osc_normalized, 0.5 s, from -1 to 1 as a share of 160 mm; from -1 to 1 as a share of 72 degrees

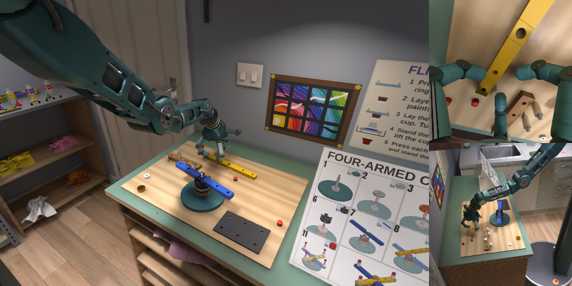R 571 261 35, 0 0 -100, -97 -26 0, 44, tips 0 -30 136, 27 15 136, -26 15 136. Base. Camera 115 -361 547, 51 70 -50, 80 -59 -1

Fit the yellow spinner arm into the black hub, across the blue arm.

[0.006, 0.003, -0.150, 0.005, -0.001, -0.006, 0.40, 0.000, 0.000, 0.000, 0.000, 0.000, 0.000, 0.000, 0.000, 0.000, 0.000, 0.000, 0.000]
